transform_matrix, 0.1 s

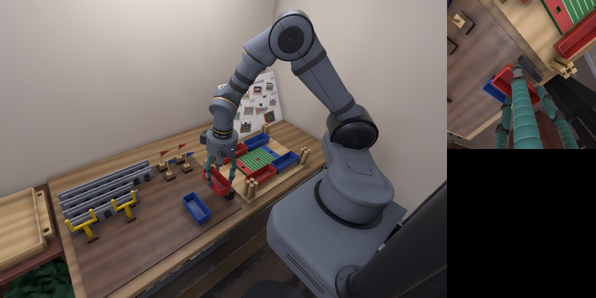R 425 99 126, 0 1 -100, 1 -100 -1, 72. Base. Camera -6 460 719, 59 -51 -63, -61 -79 6
matrix: 1.000 0.010 0.002 0.425 0.010 -1.000 0.005 0.099 0.002 -0.005 -1.000 0.126; gripper: 0.072
base: 0.000 0.000 0.000

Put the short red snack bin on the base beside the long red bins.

matrix: 1.000 0.006 -0.007 0.446 0.006 -1.000 -0.001 0.043 -0.007 0.001 -1.000 0.138; gripper: 0.068
